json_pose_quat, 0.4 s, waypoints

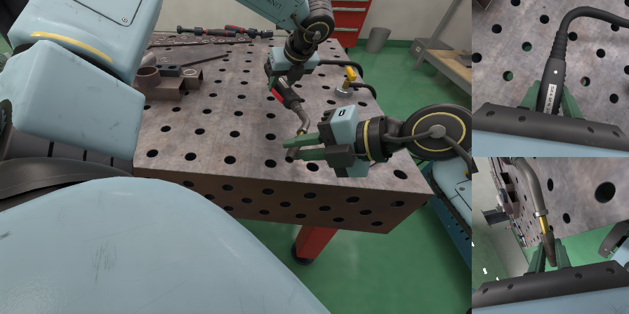R 347 229 92, -28 78 -56, 19 -53 -83, 19. L 526 434 84, 16 41 -90, 90 -44 -4, 40. Camera 71 63 385, 43 54 -72, 78 -62 0
{"right": {"position": [0.347, 0.229, 0.092], "rotation": [0.462, -0.870, -0.154, 0.082], "gripper": 0.019}, "left": {"position": [0.526, 0.434, 0.084], "rotation": [0.138, -0.830, -0.509, -0.182], "gripper": 0.040}}

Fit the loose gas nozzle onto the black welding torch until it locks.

{"right": {"position": [0.355, 0.233, 0.092], "rotation": [0.462, -0.869, -0.157, 0.084], "gripper": 0.000}, "left": {"position": [0.526, 0.433, 0.086], "rotation": [0.138, -0.828, -0.511, -0.183], "gripper": 0.030}}
